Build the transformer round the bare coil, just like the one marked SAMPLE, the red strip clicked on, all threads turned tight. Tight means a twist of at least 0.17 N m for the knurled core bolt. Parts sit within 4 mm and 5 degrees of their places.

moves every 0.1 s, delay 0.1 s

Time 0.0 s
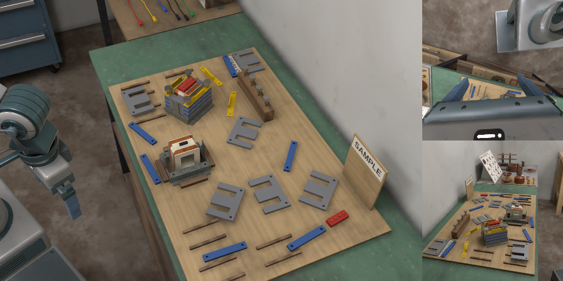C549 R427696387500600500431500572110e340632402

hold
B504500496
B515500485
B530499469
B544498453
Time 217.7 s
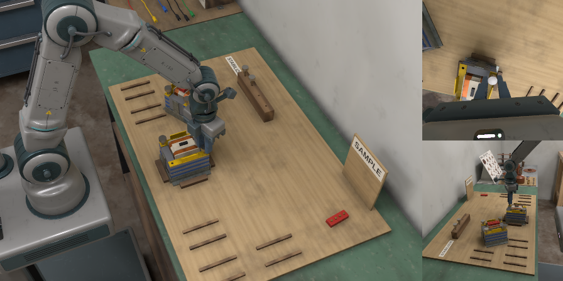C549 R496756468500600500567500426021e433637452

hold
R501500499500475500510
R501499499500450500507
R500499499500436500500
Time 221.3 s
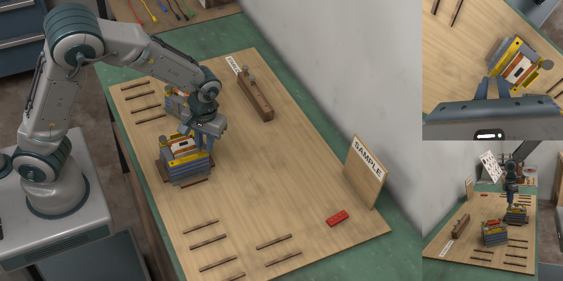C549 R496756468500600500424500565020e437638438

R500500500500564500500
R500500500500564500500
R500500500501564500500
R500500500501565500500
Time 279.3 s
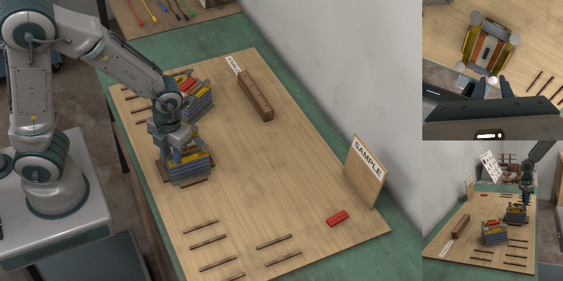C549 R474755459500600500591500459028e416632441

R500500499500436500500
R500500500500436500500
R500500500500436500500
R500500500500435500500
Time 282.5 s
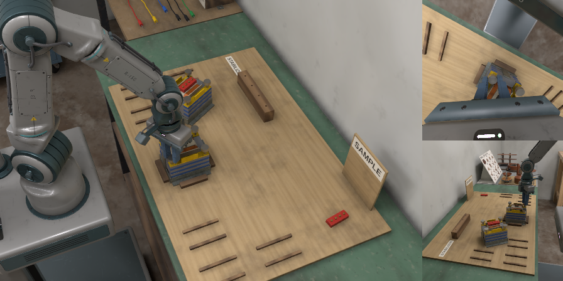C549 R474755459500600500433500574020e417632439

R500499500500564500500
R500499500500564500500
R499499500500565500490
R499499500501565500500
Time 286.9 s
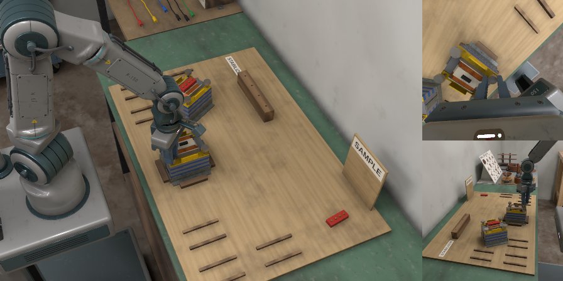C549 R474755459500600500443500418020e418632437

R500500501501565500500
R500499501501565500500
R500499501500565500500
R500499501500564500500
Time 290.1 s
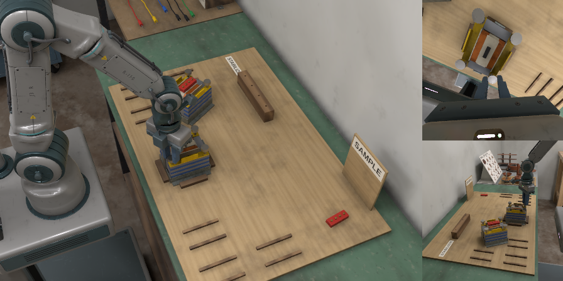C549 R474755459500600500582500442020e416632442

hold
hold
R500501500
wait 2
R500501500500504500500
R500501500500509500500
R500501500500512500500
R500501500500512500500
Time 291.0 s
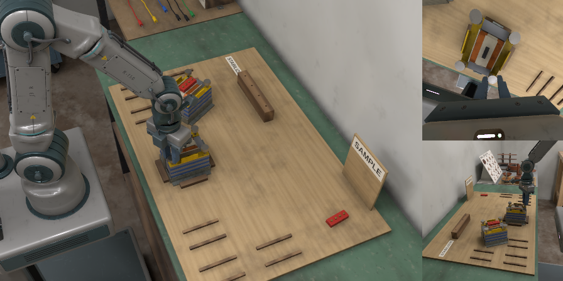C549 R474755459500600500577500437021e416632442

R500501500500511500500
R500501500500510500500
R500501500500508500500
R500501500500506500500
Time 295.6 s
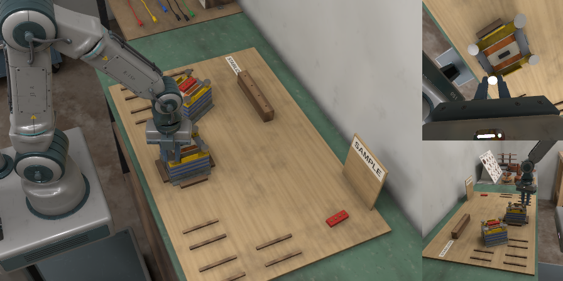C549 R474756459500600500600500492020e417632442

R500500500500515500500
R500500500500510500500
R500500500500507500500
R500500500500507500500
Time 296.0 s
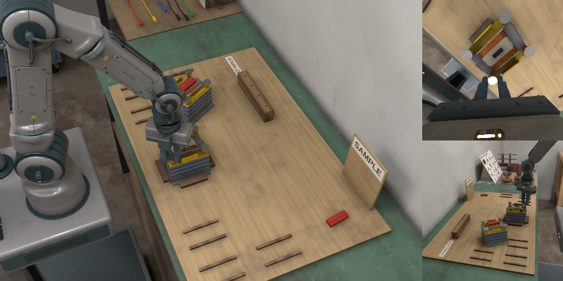C549 R474756459500600500596500474021e417632442

R500500500500507500500
R500500500500507500500
R500500500500511500500
R500500500500515500500
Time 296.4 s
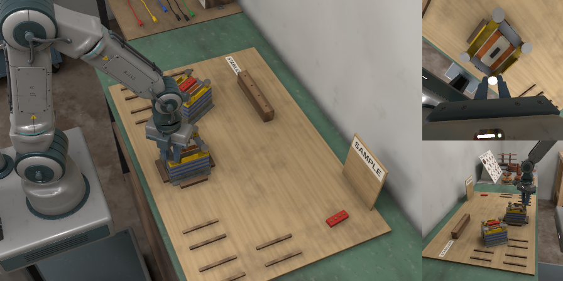C549 R474756459500600500593500464020e417632442

R500500500500512500500
hold
hold
hold
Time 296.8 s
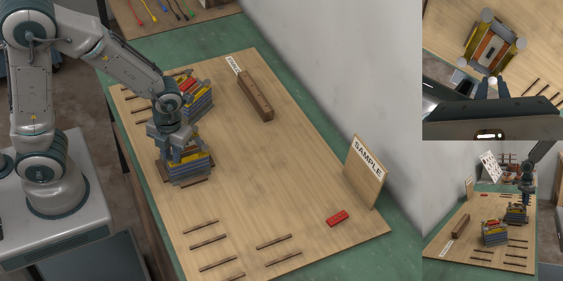C549 R474756459500600500588500453020e417632442

R500500499500502500500
R500500499500504500500
R500500500500506500500
R500500500500506500500
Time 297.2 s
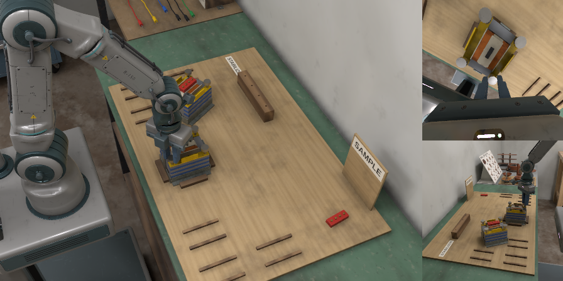C549 R474756459500600500586500449020e417632442

R500500500500505500500
R500500500500498500500
hold
hold
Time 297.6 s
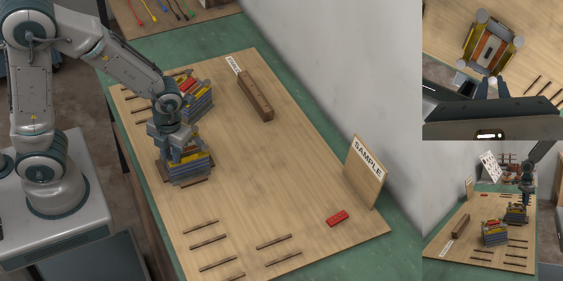C549 R474756459500600500586500449020e417632442

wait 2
R500500500500506500500
R500500500500513500500
R500500500500518500500
R500500500500518500500
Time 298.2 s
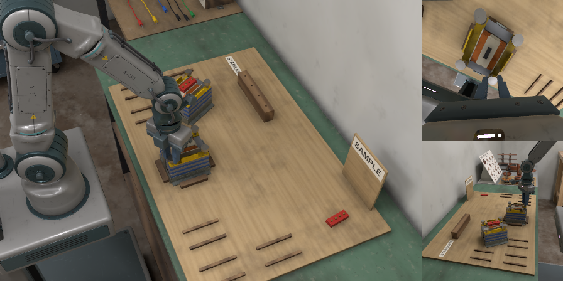C549 R474756459500600500580500440020e417632442

R500500500500518500500
R500500500500518500500
R500500500500518500500
R500500500500516500500
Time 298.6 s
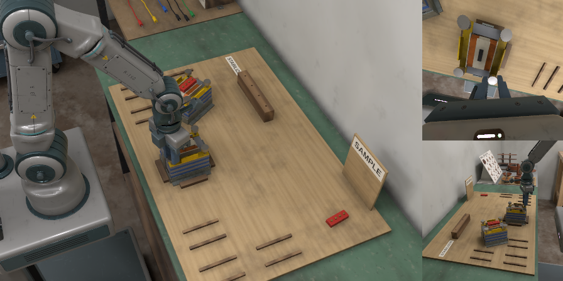C549 R474756459500600500563500422021e417632442

R500500500500511500500
hold
hold
hold
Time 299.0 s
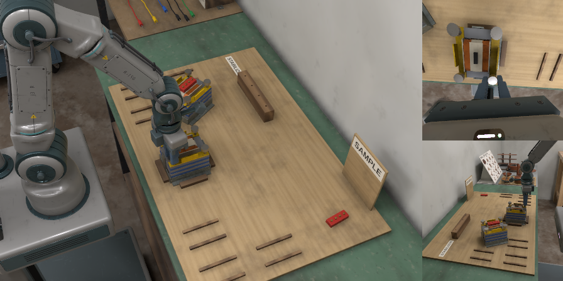C549 R474756459500600500553500415020e417632442

R500500500500500500510
R500500500500500500509
hold
hold
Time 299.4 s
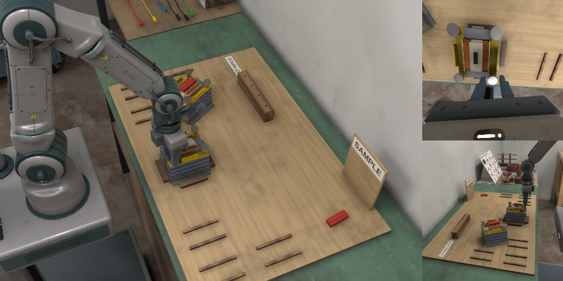C549 R474756459500600500553500415029e417632442

R500495500500499500500
R500486500500498500500
R501482501500489500500
R503487501500474500500
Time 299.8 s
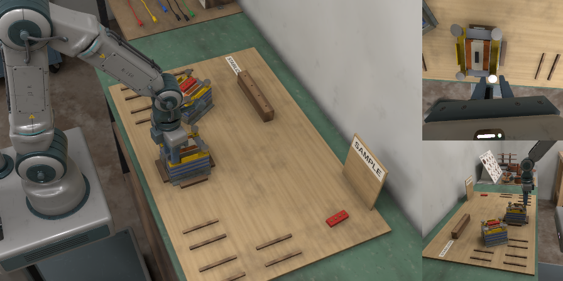C549 R474751459500600500557500418029e413632442

R506494502500458500500
R508498503500447500500
R508499503500442500500
R509500503500440500500
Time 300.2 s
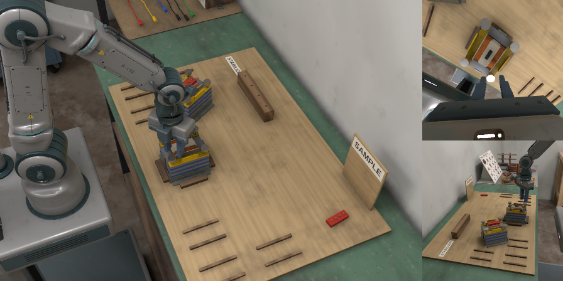C549 R477750460500600500596500472029e414632442

R508500503500439500500
R508500503500439500500
R508500503500440500500
R508500503500440500500
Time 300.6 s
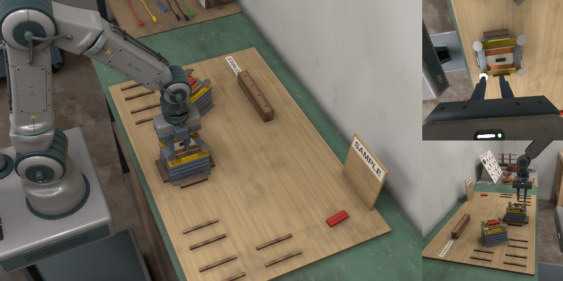C549 R480750462500600500585500553029e417632442

R509499504500439500500
R509499504500439500500
R508500503500440500500
R508500503500440500500
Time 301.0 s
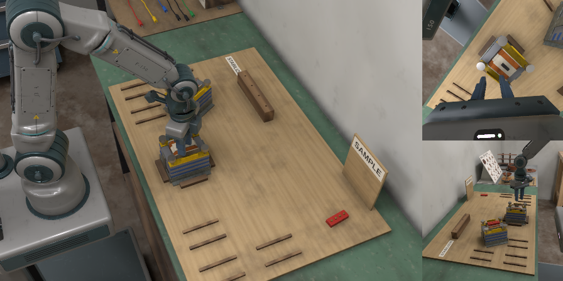C549 R484750463500600500516500599029e420633442

R508500503500440500500
R508500503500439500500
R508500503500439500500e509502493
R508500503500440500500
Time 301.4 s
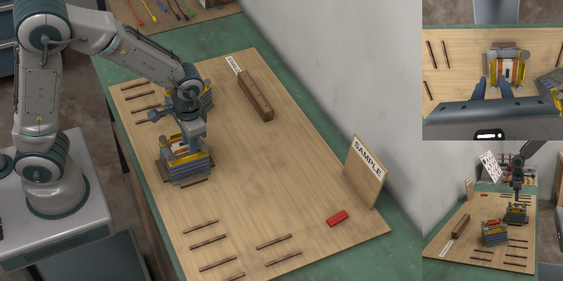C549 R487750464500600500436500577029e424634441

R508500503500440500500
R508500504500440500500
R508499503500439499500
R508500503500440500500
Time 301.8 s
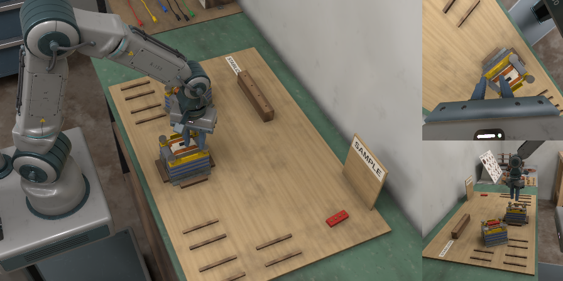C549 R490750466500600500400500504029e427635439

R509500503500440500500
R509500504500440500500
R508500503501439500500
R508499503501440500500
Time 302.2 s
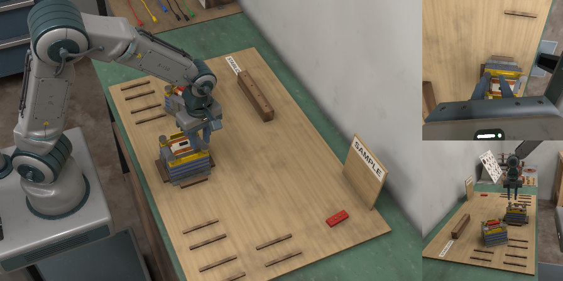C549 R494750467500600500431500428029e432636436

R507500503500447499500
R505500502500460499500
R503500502500475500500
R502500500500489500500
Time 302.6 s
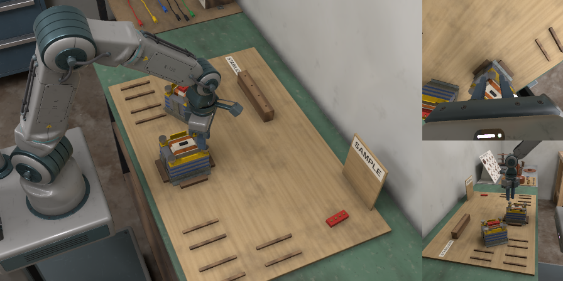C549 R496750468500600500482500402029e435638433

R501500500500497500500
hold
hold
R500507500
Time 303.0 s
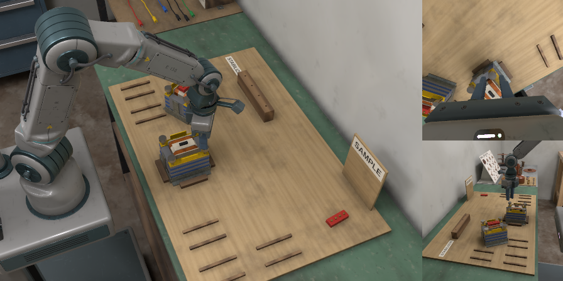C549 R496750468500600500485500401029e435638432

R499513500
R499515500
R500511500
R500507500
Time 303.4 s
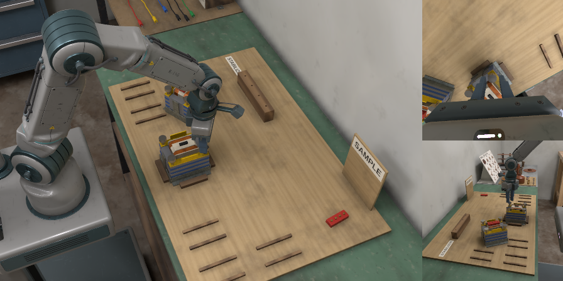C549 R496755468500600500485500401029e438639432

R500503500500500500471
R500501500
hold
hold
R500500500500504500500
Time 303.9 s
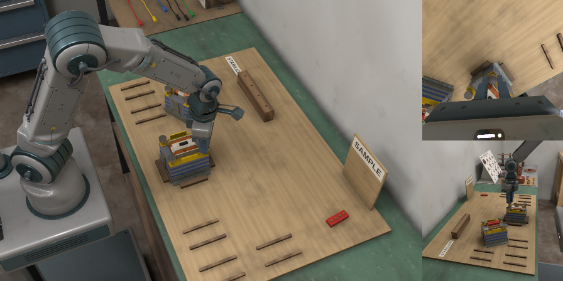C549 R496755468500600500485500401020e439640432

R500500500500525500500
R500501500500548500500
R500501500500561500500
R500501500500564500500
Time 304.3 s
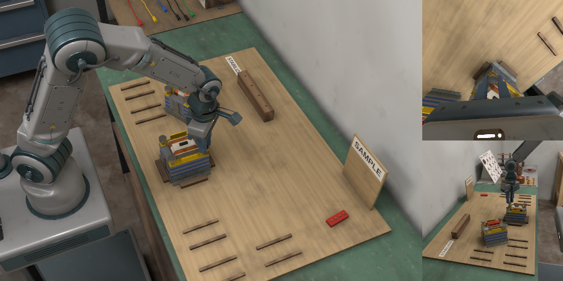C549 R496755468500600500445500417020e438639436

R500501500500565500500
R500501500500565500500
R500501500500564500500
R500501500500564500500
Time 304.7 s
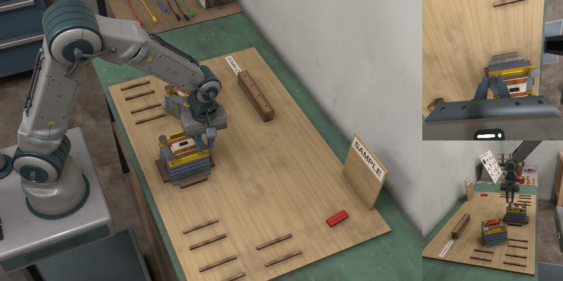C549 R496755468500600500400500492020e436638441

R500501500500564500500
R500501500501564500500
R500501500501564500500
R500501500500565501500
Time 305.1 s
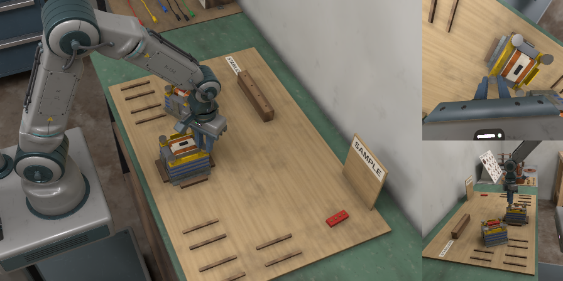C549 R496755468501600500431500572020e434638445

R500501500500565501500e500500506
R500501500501565501500
R500501499501564500500
R500501499500563500500
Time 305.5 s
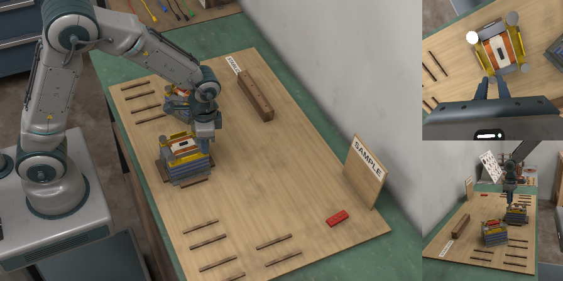C549 R496755468500600500514500599020e434637448

R500501499500556500500
R500501499500549500500
R500501500500545500500
R499501500500544501500
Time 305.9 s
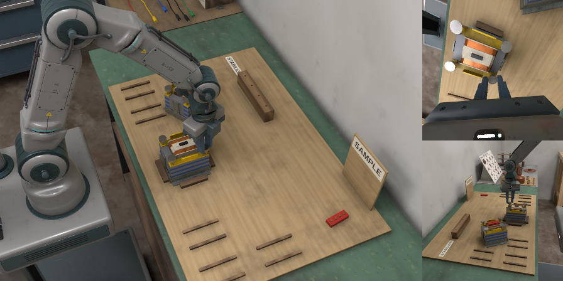C549 R496756468500600500578500563020e433637451

R499501500500543501500
R500501500500543500500
R500501500500539500500
R500500500500535500500
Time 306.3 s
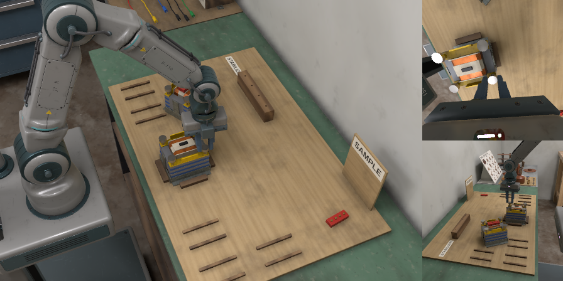C549 R496756468500600500600500508020e432638453

R500500500500532500500
R500500500500532500500
R500500499500532500500
R500500500500532500500
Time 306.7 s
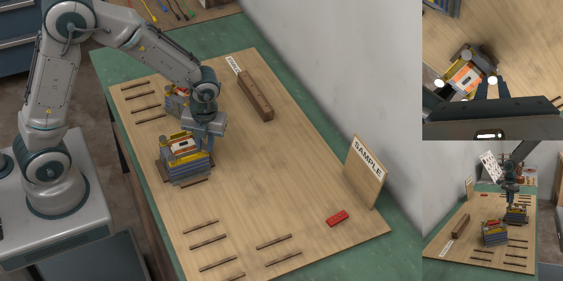C549 R496756468500600500593500464021e432638455

R500500500500532500500
R500500500500532500500
R500500500500532500500
R500500500500530500500
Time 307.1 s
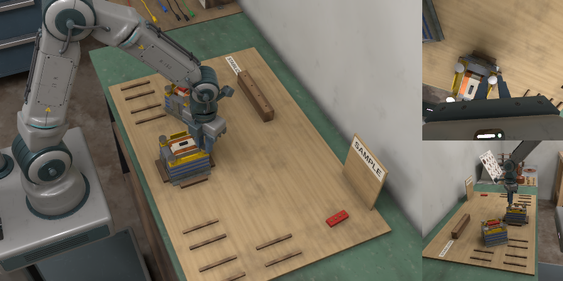C549 R496756468500600500569500428021e431638457

R500500500500520500500
hold
hold
hold
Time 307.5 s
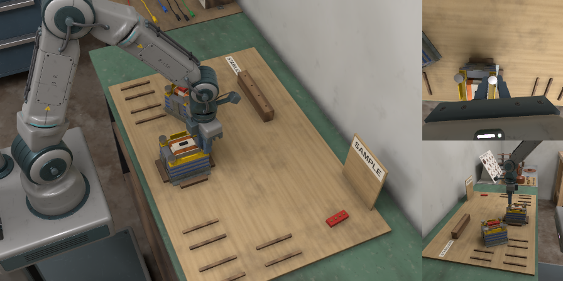C549 R496756468500600500551500414020e431638458

R500500499500502500500
R500500499500504500500
R500500500500506500500
R500500500500506500500
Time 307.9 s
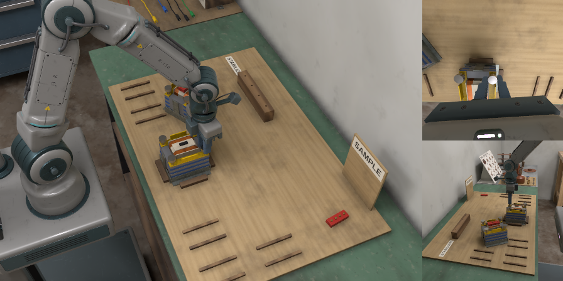C549 R496756468500600500547500412020e430638458

R500500500500506500500
R500500500500506500500
R500500500500505500500
R500500500500499500500
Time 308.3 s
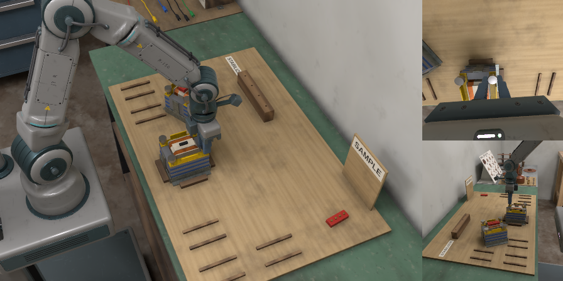C549 R496756468500600500541500409020e430638459

hold
hold
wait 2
R500500500500499500510
R500500500500499500509
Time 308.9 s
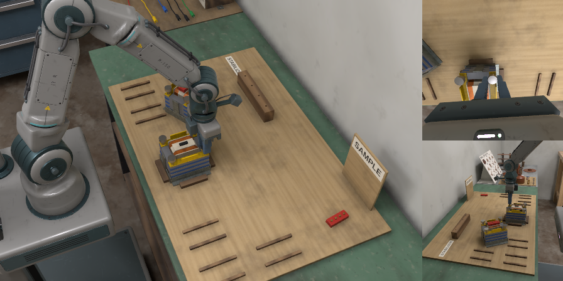C549 R496756468500600500543500410020e430638459

hold
R500500500500500500500
R500497500
R500489500500499500500
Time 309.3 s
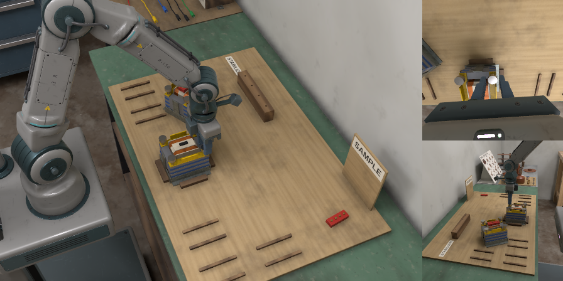C549 R496755468500600500543500410029e430638458

R500483500500493500500
R499485502500479500500
R499491504500464500500
R498496505500451500500
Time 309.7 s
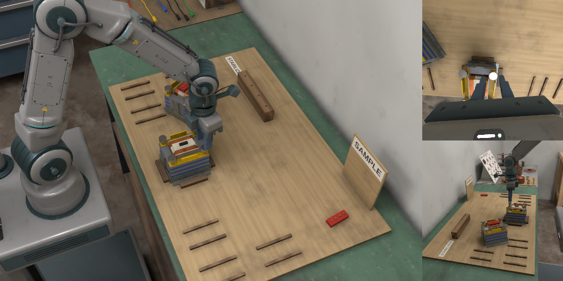C549 R495750469500600500566500424029e427636456

R498499506500444500500
R498500506500441499500
R498500506500441499500
R497500506500441500500
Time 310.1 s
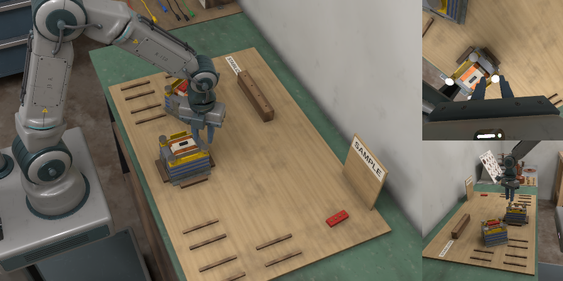C549 R495750471501600500600499494029e427636453

R497500506500441500500
R498500506500441500500
R497500506500441500500
R498500506500441500500
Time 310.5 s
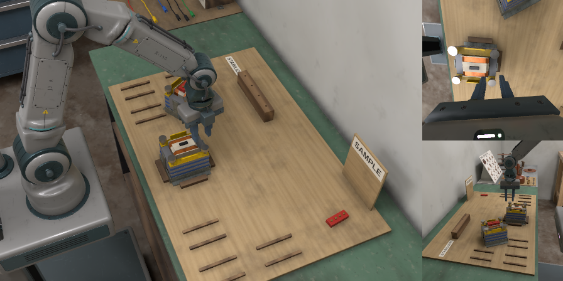C549 R494750474500600500572500570029e428636452

R498500506500441500500
R498499506500440499500
R497500506500440499500
R497500506500441500500
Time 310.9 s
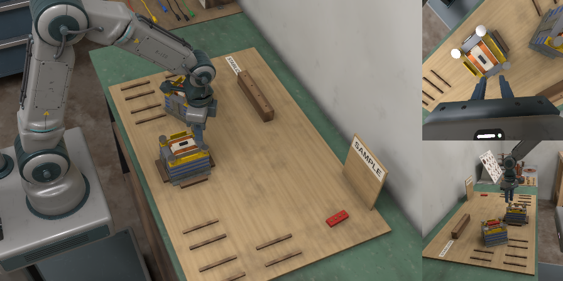C549 R493750476501600500496500600029e428636450

R498500506499441500500
R498500506500441500500
R497500506500441500500
R497500506500441500500
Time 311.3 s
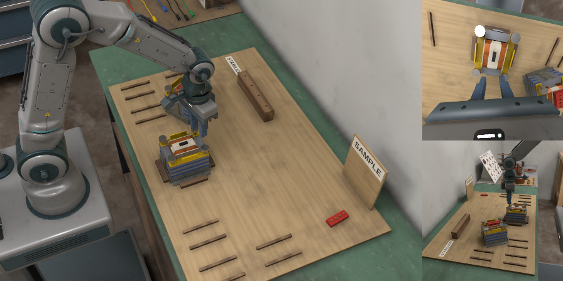C549 R492750479500600500424500565029e429636448

R498500506500440499500
R498500506500440499500
R497500506500441500500
R497500506500441500500
